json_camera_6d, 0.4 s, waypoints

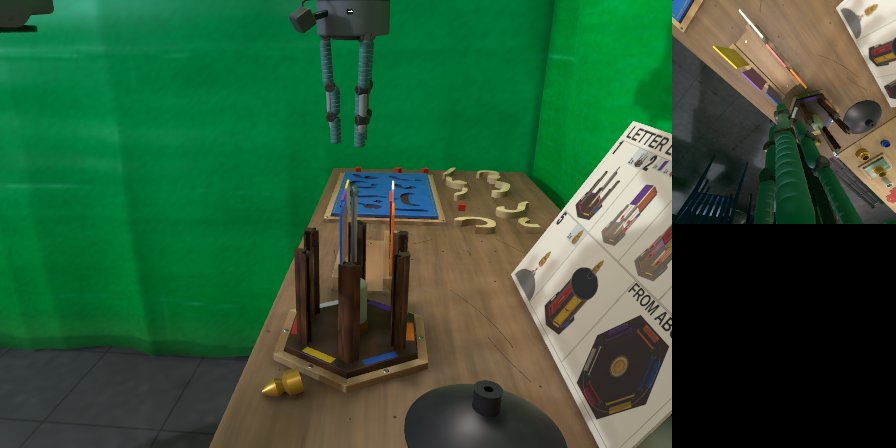R 25 -133 767, 1 93 37, 99 4 -11, 34. Base. Camera 383, 0 -94 -34
{"arm": {"position": [0.025, -0.133, 0.767], "rotation": [0.118, -0.370, 0.921, 0.993, 0.038, -0.112], "gripper": 0.034}, "base": [0.000, 0.000, 0.000]}

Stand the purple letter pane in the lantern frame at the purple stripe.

{"arm": {"position": [0.021, -0.095, 0.875], "rotation": [0.117, -0.396, 0.911, 0.993, 0.034, -0.113], "gripper": 0.034}, "base": [0.000, 0.000, 0.000]}
